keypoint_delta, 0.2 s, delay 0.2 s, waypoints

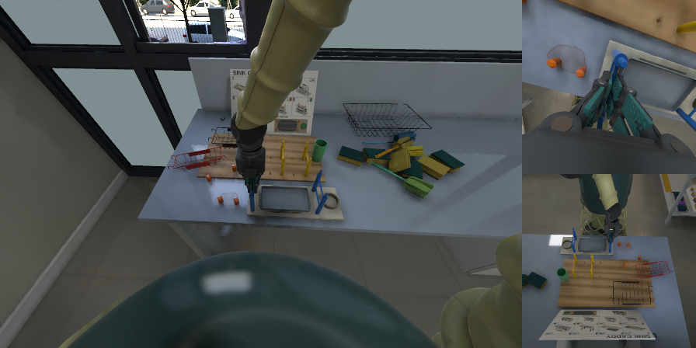R -28 472 355, 0 100 0, 100 0 -5, 5. Camera 574, 0 76 65, 100 0 0

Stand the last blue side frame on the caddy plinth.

R501501499470500503526500500
